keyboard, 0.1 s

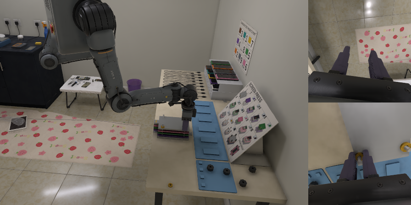R 192 746 993, 0 100 0, 14 0 99, 18. L -266 641 1407, 2 100 -1, -93 2 36, 44. Base. Camera 828, 2 52 86, 100 -3 0

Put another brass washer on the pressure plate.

R> z13
